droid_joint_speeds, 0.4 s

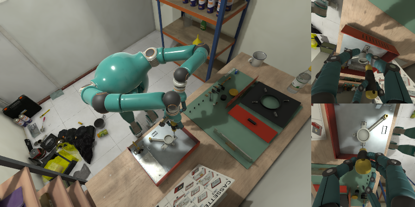R joints 147 30 -105 59 -47 90 42, 540 27 205, -2 0 -100, -98 -18 1, 22, tips 0 -21 144, 12 17 146, -12 20 146. L joints 110 70 -57 113 -76 84 98, 473 101 167, 17 -32 -93, 90 44 2, 42, tips 0 15 146, 12 -15 147, -12 -74 146. Torso joints 410. Base. Camera 836 -186 972, -50 24 -83, 60 79 -13

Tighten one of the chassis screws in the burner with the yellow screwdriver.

[-0.15, -0.02, 0.32, -0.08, -0.27, 0.18, -1.96, 0.94, 0.000, 0.000, 0.000, 0.000, 0.000, 0.000, 0.000, 0.000, 0.000, 0.00, 0.00, 0.00, 0.00, 0.00, 0.00, 0.00, 0.66, 0.000, 0.000, 0.000, 0.000, 0.000, 0.000, 0.000, 0.000, 0.000, 0.000, 0.000, 0.000, 0.000]
